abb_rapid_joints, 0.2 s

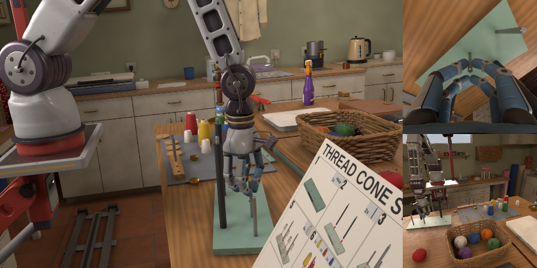R joints 18 43 118 0 18 121, 671 -150 91, 1 0 -100, -75 -66 0, 4, tips 18 -9 146, 18 11 146, -18 6 146, -18 -7 146. Torso joints 523. Base. Camera 487 -947 458, 11 96 -27, 99 -14 -8
MoveAbsJ [18.2,43.2,118.0,-0.4,18.4,121.0], vmax, fine, tool0;
g_MoveTo 4.3;
Set_thumb [18.2,-9.3,146.4];
Set_index [18.4,11.0,146.0];
Set_middle [-18.4,6.3,145.8];
Set_ring [-18.4,-6.5,145.8];
Set_torso [523.4];
Set_base [0.0,0.0,0.0];

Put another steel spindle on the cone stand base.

g_MoveTo 5.0;
Set_thumb [18.2,-9.5,146.0];
Set_index [18.4,11.6,145.8];
Set_middle [-18.4,6.9,145.6];
Set_ring [-18.4,-7.1,145.6];
